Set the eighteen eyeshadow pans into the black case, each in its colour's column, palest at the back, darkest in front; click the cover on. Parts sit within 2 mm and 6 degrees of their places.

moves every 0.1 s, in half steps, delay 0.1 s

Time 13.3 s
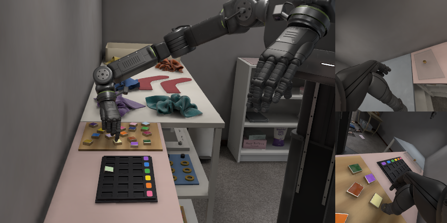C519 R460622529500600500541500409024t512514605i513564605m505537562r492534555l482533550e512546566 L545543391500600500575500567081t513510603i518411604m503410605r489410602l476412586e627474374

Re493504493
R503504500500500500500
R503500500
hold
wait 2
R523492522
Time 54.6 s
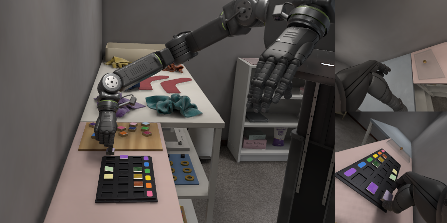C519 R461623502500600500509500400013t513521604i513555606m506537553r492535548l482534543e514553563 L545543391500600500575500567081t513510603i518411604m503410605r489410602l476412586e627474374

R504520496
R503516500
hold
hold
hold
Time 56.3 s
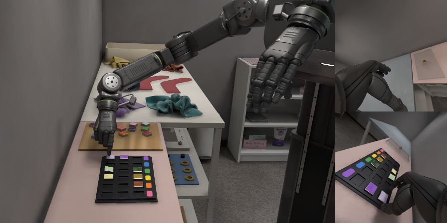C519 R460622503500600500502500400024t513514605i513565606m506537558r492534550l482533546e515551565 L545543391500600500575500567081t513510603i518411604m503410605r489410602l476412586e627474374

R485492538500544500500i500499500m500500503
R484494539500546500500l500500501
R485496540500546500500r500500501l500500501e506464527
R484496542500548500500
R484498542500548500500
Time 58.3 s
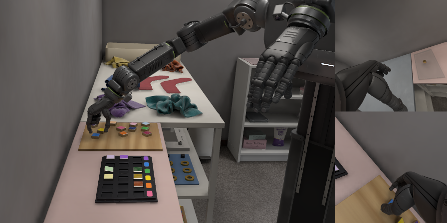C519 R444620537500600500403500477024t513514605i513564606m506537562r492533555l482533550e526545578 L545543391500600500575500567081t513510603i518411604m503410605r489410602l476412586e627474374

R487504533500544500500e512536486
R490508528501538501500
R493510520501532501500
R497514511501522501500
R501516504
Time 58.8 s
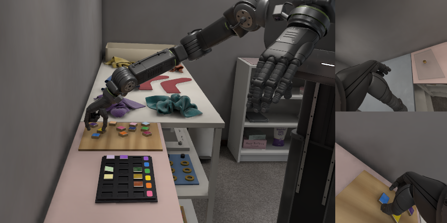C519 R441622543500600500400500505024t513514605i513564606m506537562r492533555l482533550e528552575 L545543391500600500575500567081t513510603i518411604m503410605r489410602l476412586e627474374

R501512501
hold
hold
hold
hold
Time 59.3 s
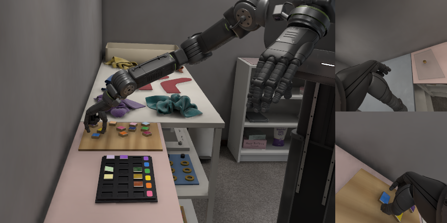C519 R441624543500600500400500509024t513514605i513564606m506537562r492533555l482533550e528553574 L545543391500600500575500567081t513510603i518411604m503410605r489410602l476412586e627474374

R503510500500498500500t500505500i500493500
R503522500500496500500
R503522500t500505500i500493499
Rt500504500i500493499
Rt500504500i500494500
Rt500502500i500501500
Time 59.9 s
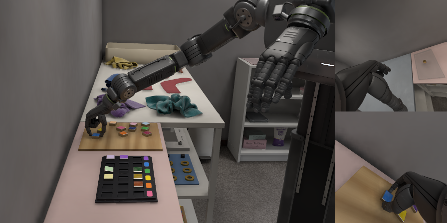C519 R441627543500600500400500507015t513519605i513556605m506537562r492533555l482533550e528555573 L545543391500600500575500567081t513510603i518411604m503410605r489410602l476412586e627474374

Rt500504499i501496499
R503496500t500509498i501491497m500500498r500500498l501500498
R503484500m500500497
R503472500500498500500t500509498i501490497r500500497
R507468493500490500500m500500497l501500498
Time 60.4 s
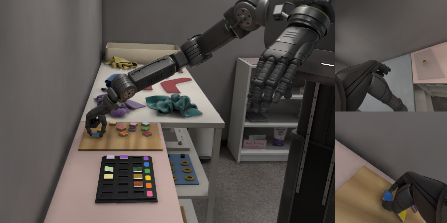C519 R441626543500600500400500507013t513521604i513555605m506537560r492533553l482533548e528554574 L545543391500600500575500567081t513510603i518411604m503410605r489410602l476412586e627474374

R511474485500480500500r500500498
R518484473500468500500t501509498m500500497r500500498l500500498
R523490463500460500500
R529494455500454500500m500500497r500500498l500500498
R533494451500452500500
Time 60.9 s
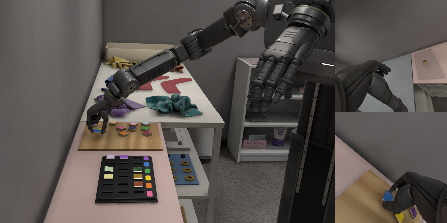C519 R444622539500600500401500488013t513521604i513555605m506537556r492533550l482533546e527548577 L545543391500600500575500567081t513510603i518411604m503410605r489410602l476412586e627474374

R536496448500450500500
R535496446499450499500m500501498r499501499l500501499
R535498444499448499500
R534498445499448499500
R537498445500448500500r500501499l500501499
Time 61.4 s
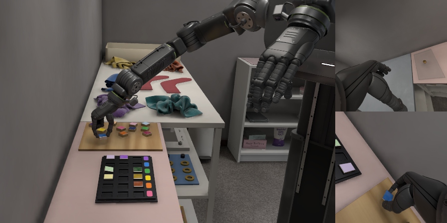C519 R451622528500600500411500454013t513521604i513555605m506538553r492534549l482534544e521539578 L545543391500600500575500567081t513510603i518411604m503410605r489410602l476412586e627474374

R535496446500450500500
R538498447499450499500
R534496448499450499500
R533496451500450500500
R534496448500450500500
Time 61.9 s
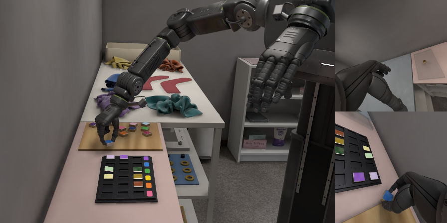C519 R458623517500600500433500425013t513521604i513555605m506538553r492535548l482535543e513531574 L545543391500600500575500567081t513510603i518411604m503410605r489410602l476412586e627474374

R535496446499450501500r500501499
R537496442497448500500
R537496442497448500500
R535496444499448499500
R534496445500448500500
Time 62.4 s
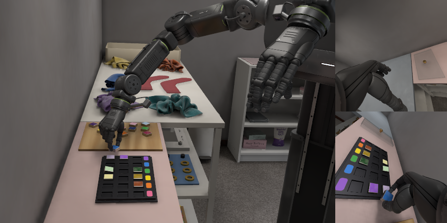C519 R464622506500600500464500407013t513521604i513555605m506538553r492536547l482535543e513538572 L545543391500600500575500567081t513510603i518411604m503410605r489410602l476412586e627474374

R535498446500450500500
R532498449500452500500
R531498453500454500500
R524498462500458500500
R518500473500466500500
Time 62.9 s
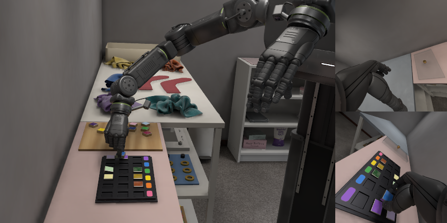C519 R471622495500600501498501400013t513521604i513555605m506538553r492536547l482535543e513546567 L545543391500600500575500567081t513510603i518411604m503410605r489410602l476412586e627474374

R512510484500478500500
R507518493
R504520499
R503516500
hold
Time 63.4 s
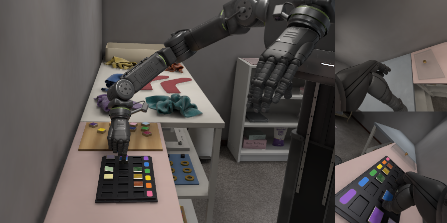C519 R472625492500600500511500401013t513521604i513555605m506538553r492536547l482535543e513551564 L545543391500600500575500567081t513510603i518411604m503410605r489410602l476412586e627474374

R503504500
hold
hold
hold
R503502500t500507499i501493499
R503504500t500502500i500498500
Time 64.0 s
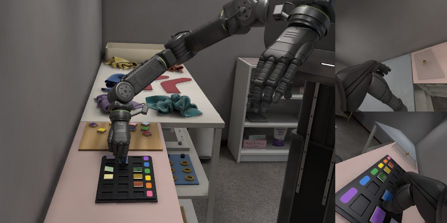C519 R472626492500600501511501401013t513521604i513555605m506538553r492536547l482535543e514551564 L545543391500600500575500567081t513510603i518411604m503410605r489410602l476412586e627474374

R503504500t500499500i500501500
R503500500t500499500
R503488500t500498500i500502500
R503476503t500498500i500502500
R502466514500508500500t500495500i500506500m500500502r500500501l500500501
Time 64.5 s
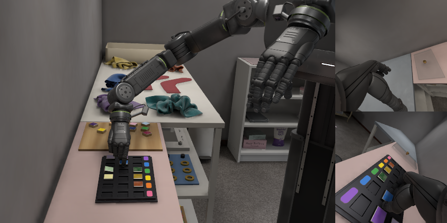C519 R473627492500600501511501401016t513519605i512557605m506538553r492536547l482535543e514551564 L545543391500600500575500567081t513510603i518411604m503410605r489410602l476412586e627474374

R499466531500518500500i500507500m500499505r500498503l501498502
R495472554500528500500r500499505l500499504
R492480575497534500500m499500505r500499503l500499503
R491486592497538500500m499500505r500500502e501412543
R490492601500542500500r500500502l500500501e502408538
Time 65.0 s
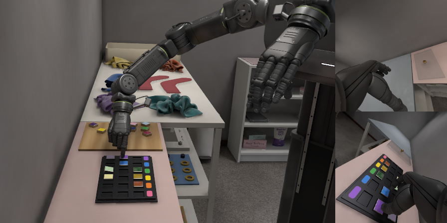C519 R471621502500600500495500400024t513514605i512564605m505537559r492534551l482533547e514538573 L545543391500600500575500566081t513510603i518411604m503410605r489410602l476412586e627474374

R488494606501542501500l500500501e504416531
R488498606503544500500m500500501r500500502l500500501e531456537
R489500607501544499500r500500502l500500501e555492542
R489500610500544500500l500500501e574518546
R489498616501544501500r500500502l501500502e586530544
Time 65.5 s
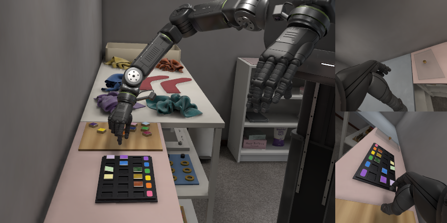C519 R468620523500600499465499406025t513514605i512565605m505537562r492534554l482533548e522530581 L545543391500600500575500567081t513510603i518411604m503410605r489410602l476412586e627474374

R490500614501544501500m500500501e587538537
R492502607503542500500e581542526
R493506596503540500500e570544517
R495510578501536499500e556542508
R496514558500530500500e542538502
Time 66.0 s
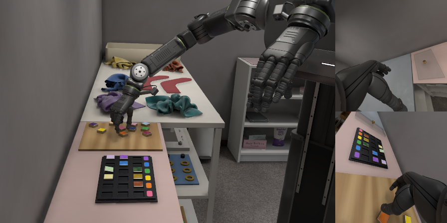C519 R465620545500600500439500421025t513514605i512565605m505537562r492534556l482533550e537538587 L545543391500600500575500567081t513510603i518411604m503410605r489410602l476412586e627474374

R498516534500520500500e529534496
R502518517e516530494
R504514504e509520495
Re503510497
hold
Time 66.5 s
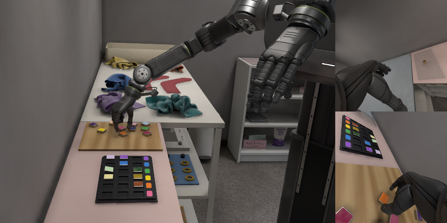C519 R465624550500600500430500428025t513514605i512565605m505537562r492534556l482533550e541543586 L545543391500600500575500567081t513510603i518411604m503410605r489410602l476412586e627474374

hold
hold
R503512500t500506500i500495500
R503524500
R503522500t500506500i500494500
Rt500505500i500494500
